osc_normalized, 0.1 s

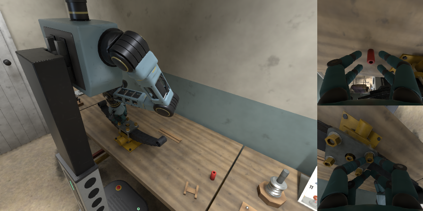R 194 55 152, 21 13 -97, -54 84 0, 14, tips 17 -16 130, 19 15 130, -19 7 131, -19 -6 131. L 284 210 69, -29 -5 -96, 17 -99 0, 36, tips 19 26 131, 19 -26 131, -19 -26 131, -19 25 131. Base. Camera -245 -627 740, 64 56 -52, 66 -75 2

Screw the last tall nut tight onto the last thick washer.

[0.002, 0.000, 0.032, 0.000, 0.000, 0.000, 0.59, 0.003, -0.018, 0.004, 0.000, 0.017, 0.002, 0.000, 0.031, 0.002, 0.000, -0.037, 0.002, 0.000, 0.000, 0.000, 0.000, 0.000, 0.000, 0.35, 0.000, 0.000, 0.000, 0.000, 0.000, 0.000, 0.000, 0.000, 0.000, 0.000, 0.000, 0.000, 0.000, 0.000, 0.000]
